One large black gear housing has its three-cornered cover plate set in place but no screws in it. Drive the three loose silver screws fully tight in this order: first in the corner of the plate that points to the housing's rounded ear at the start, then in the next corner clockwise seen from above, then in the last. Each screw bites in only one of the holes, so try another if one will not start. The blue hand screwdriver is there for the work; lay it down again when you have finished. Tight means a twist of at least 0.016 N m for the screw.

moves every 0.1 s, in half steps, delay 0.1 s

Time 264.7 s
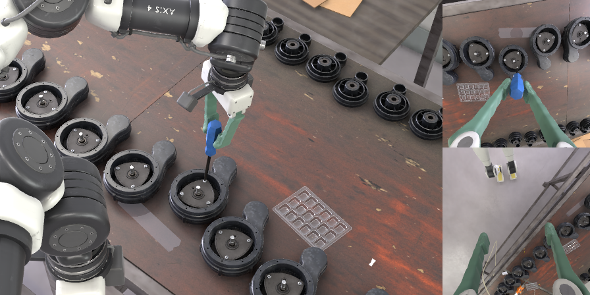C550 R468708354500600500489500599124e462626282 L507760478490599507458490590023e447661456

L496510500488606507500
L496510500490602507500
L494510500492598506500
L494510500492598506500e498494500
L494510502492598506500e498502504
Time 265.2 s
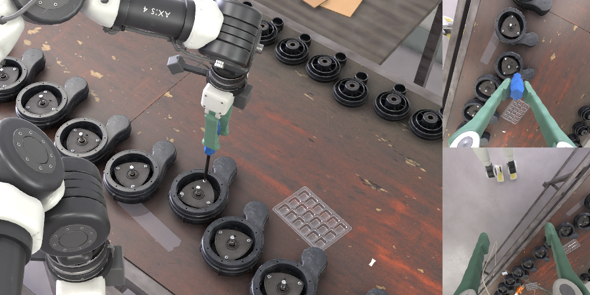C550 R468708354500600500489500599124e462626282 L506760477491599507560500580023e446654454

L496510504490596507500e498500502
L494510504490596507500e496496502
L494510504492598506500e494496504
L496510506492598506500e496500504
L496510506490596507500e498500502
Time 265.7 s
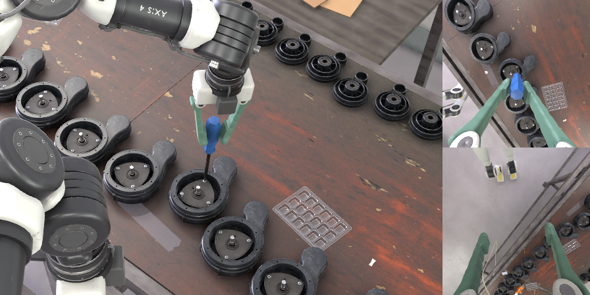C550 R468708354500600500489500599124e462626282 L505760477490599507599509511023e445653454

L498510506490594507500e498500502
L498510506490594507500e498504504
L498510506490594507500e498504504
L498510506490594507500e498504504
L498510506490592507500e500504502
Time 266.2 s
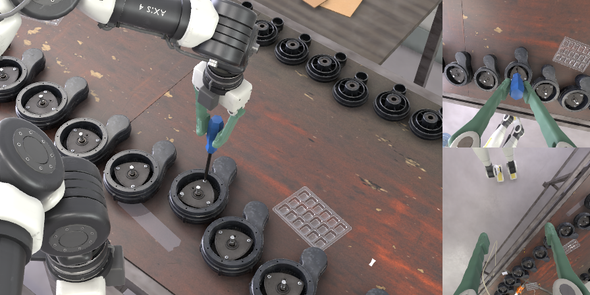C550 R468708354500600500489500599124e462626282 L505760478490599507569512429023e445653454

L500512506492592506500e500508504
L500512506492594506500e500508504
L500512506490592507500e502508502
L500512506490590507500e502508502
L502512506492590506500e504512502
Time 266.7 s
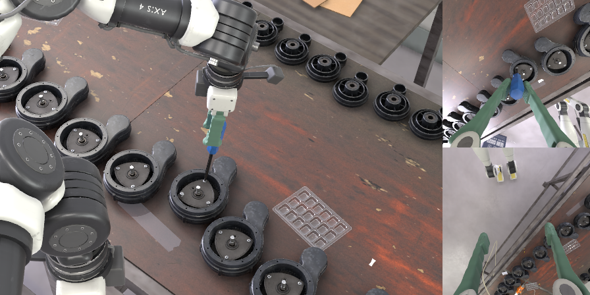C550 R468708354500600500489500599124e462626282 L505760479491599507489506401023e445653454

L502512504492590506500e504512502
L500512504492590506500e502508502
L502512504492590506500e502508502
L502512504492588506500e504512502
L502512504492588506500e504514502
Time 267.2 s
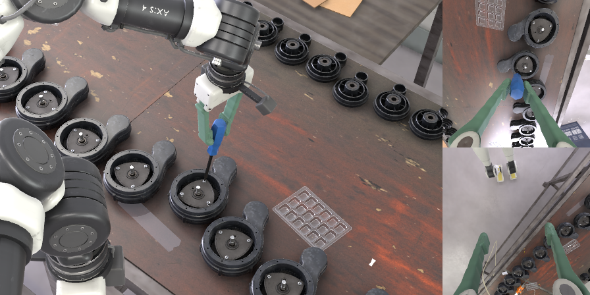C550 R468708354500600500489500599124e462626282 L506760479491599507414495449023e446655454

L502504502494566504500e500508504
L500494502498530502500
L500490502502480498500
L496494502508430496500
L496496500510402493500e495522516
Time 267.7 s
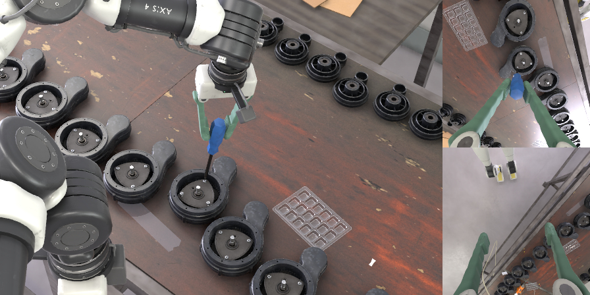C550 R469708355500600500489500599124e462626282 L507759480491599507403492477023e446655454

L496498500510396493500
L494500500510396495500
L496500500510398495500
L496500498510400493500
L498498496510402493500
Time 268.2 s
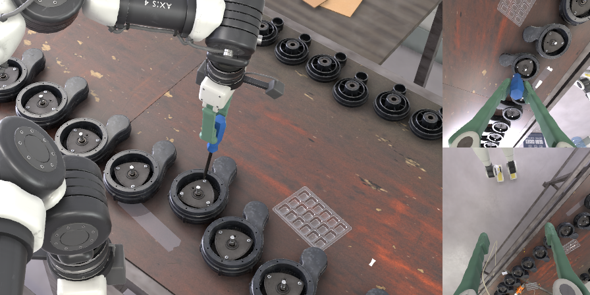C550 R468708355500600500489500599124e462626282 L505759480490599507464503407023e445660457

L496500496510404493500e495518512
L498500496510404493500
L500500496510404493500
L500502496510404495500
L500500496510404495500
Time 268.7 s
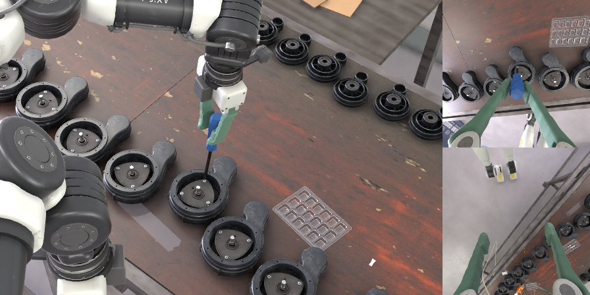C550 R468708355500600500489500599124e462626282 L505759479490599507554511416023e444664460

L502500496510406493500
L502500496508408494500
L502500498508408496500
L504500498510408495500
L506500496510408495500
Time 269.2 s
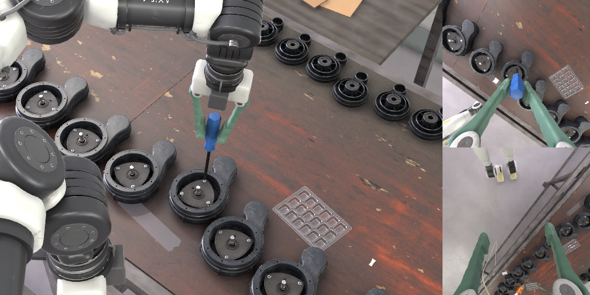C550 R468708355500600500489500599124e462626282 L505759478490599506599511491023e445666460

L504500498510408495500
L504500500510406493500
L504500500510406493500
L502500502510404495500
L504500502510404495500
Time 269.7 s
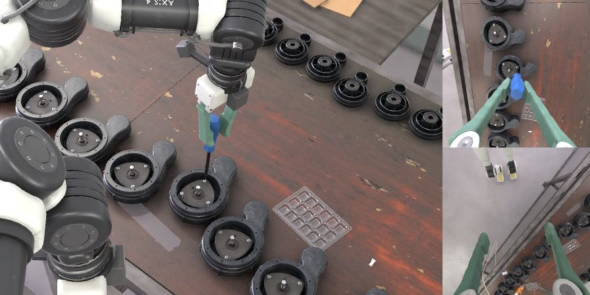C550 R468708355500600500489500599124e462626282 L506759478490599506562502579023e446667459

L504500502510404495500
L502500502510404495500
L502500504510404493500
L502500506510404493500
L500500506510404495500
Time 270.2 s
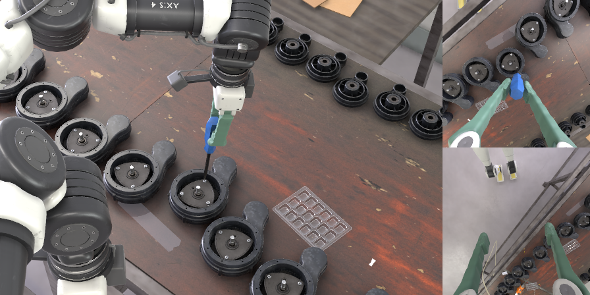C550 R468708354500600500489500599124e462626282 L507759478490599506475492596023e447667457

L500500504510404495500
L502498502510404495500
L500498504510404495500
L498498504508428496500
L498500502504468498500
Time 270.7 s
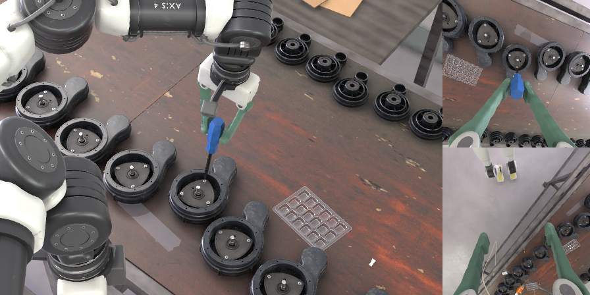C550 R468708354500600500489500599124e462626282 L508759479489599505412488545023e448668456

hold
hold
hold
L500500498
L500502500e500490498
L500502500e500488498
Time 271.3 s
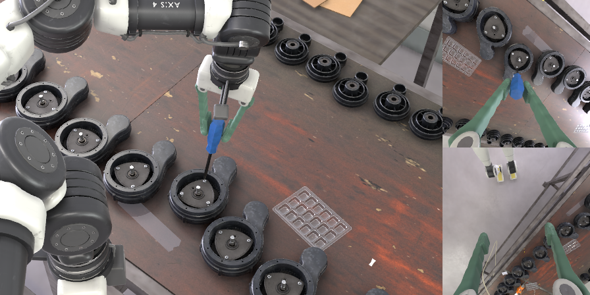C550 R468708354500600500489500599124e462626282 L507759480490599505406488532023e448667457

L500502498e500496500
L502506500e500498496
L500510502e502494498
Le500494500
L500504500
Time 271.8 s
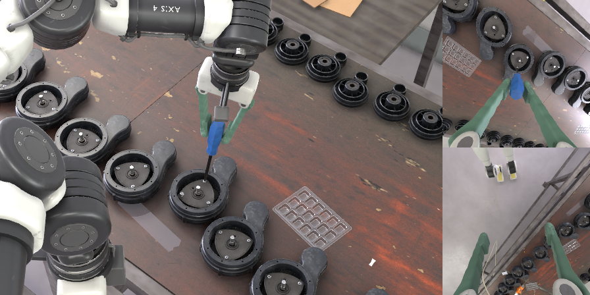C550 R468708354500600500489500599124e462626282 L507760480489599505406488532023e448666456

hold
hold
L500508502500508500500
L500510500498524500500e494494500
L500512500494560502500e496484500
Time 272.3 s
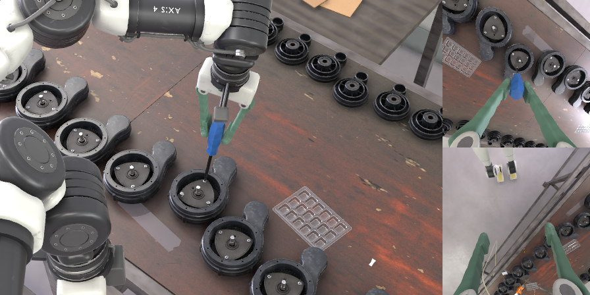C550 R468708354500600500489500599124e462626282 L507760479489599506407488534023e448665456

L500512500490592505500e496482498
L500512498490596507500e500484496
L498512498490588505500
L498512500490586505500
L496512500490590505500
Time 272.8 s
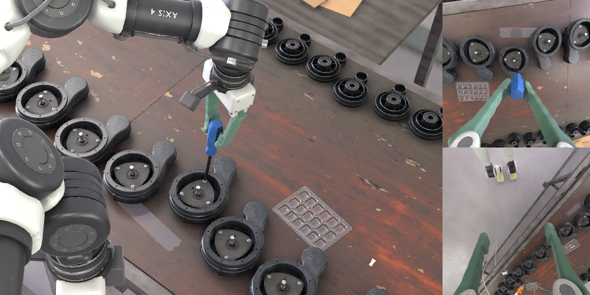C550 R468708354500600500489500599124e462626282 L508760478490599506454490588023e448660454

L498512498490594507500e500498500
L496510500490596507500e498502504
L496510500490598507500e496498504
L496510502490600505500e494494504
L494510502490600505500e494494504
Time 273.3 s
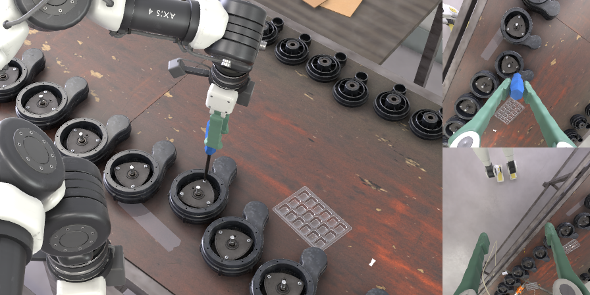C550 R468708354500600500489500599124e462626282 L507760478489599505540500592023e447657453

L494510502490600505500e494498506
L496510502490600505500e496498504
L496510504490598505500e498500502
L496510504490596505500e496500504
L496510504490596505500e496500504
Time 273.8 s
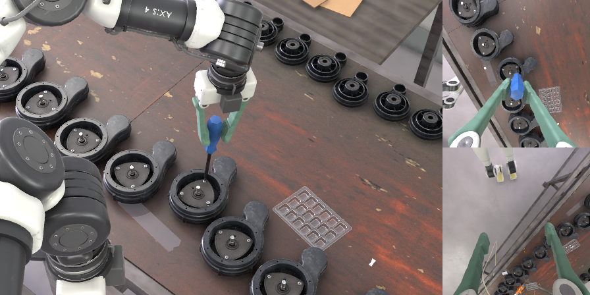C550 R468708354500600500489500599124e462626282 L506760478490599505597509522023e447656454

L496510506490596505500e498500502
L496510506490596505500e496500504
L498510506490596505500e498502504
L498510506490596505500e500502502
L498510506490594505500e500508504
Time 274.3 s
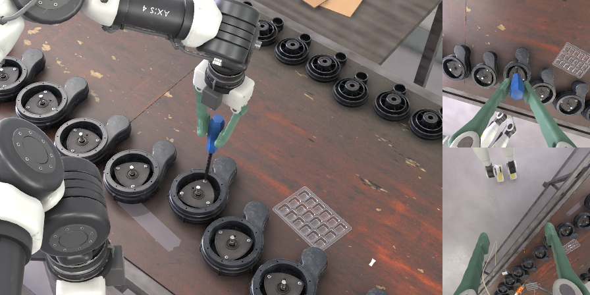C550 R468708354500600500489500599124e462626282 L505760478490599505576511437023e446655454

L498510504492592504500e500508504
L500510506492592504500e502504500
L500510506490592507500e502508502
L500510506490592507500e504514502
L500510506490592505500e502510502
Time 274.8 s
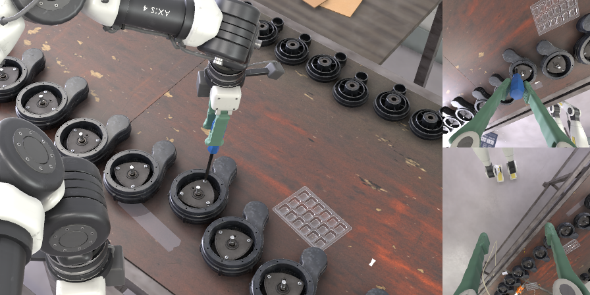C550 R468708354500600500489500599124e462626282 L506760479490599505500505400023e446655454

L500510506490592505500e500508504
L502510504492592504500e502508502
L502510504492590504500e504510500
L502510502492588504500e502510502
L502510502492588504500e502510502
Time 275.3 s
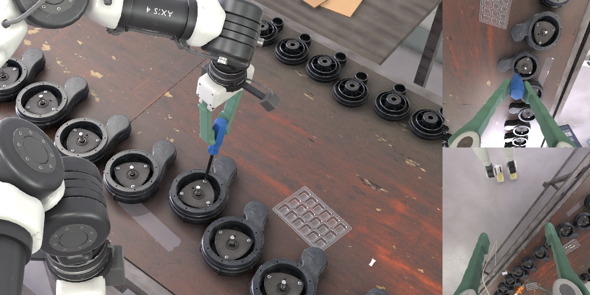C550 R468708354500600500489500599124e462626282 L506760480490599505419495442023e447657454

L502506502492578504500e502508502
L502498502496544502500
L500490502500502500500
L498490502506448498500e497512510
L496494500510410495500
